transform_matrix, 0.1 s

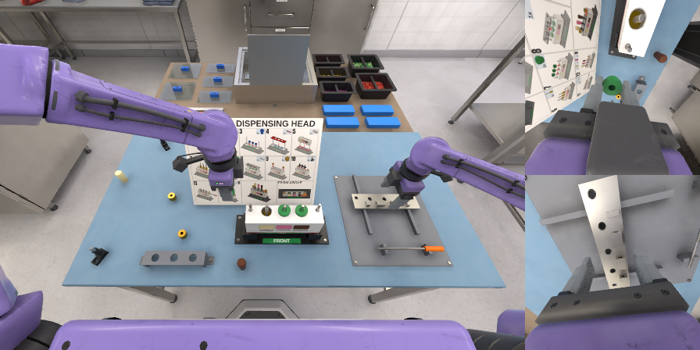R 484 -419 66, 0 0 -100, -100 1 0, 72. L 425 91 193, 0 1 -100, -100 0 0, 34. Base. Head 0 55. Camera 122 -1 693, 58 0 -82, 0 -100 0
right matrix: -0.006 -1.000 0.000 0.484 -1.000 0.006 0.001 -0.419 -0.001 0.000 -1.000 0.066; gripper: 0.072
left matrix: -0.004 -1.000 0.004 0.425 -1.000 0.004 0.010 0.091 -0.010 -0.004 -1.000 0.193; gripper: 0.034
base: 0.000 0.000 0.000
head: 0.001 0.958

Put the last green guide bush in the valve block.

right matrix: -0.006 -1.000 -0.001 0.484 -1.000 0.006 0.001 -0.419 -0.001 0.001 -1.000 0.065
left matrix: -0.010 -1.000 -0.002 0.408 -1.000 0.010 0.001 0.026 -0.001 0.002 -1.000 0.212; gripper: 0.024
head: 0.001 0.955
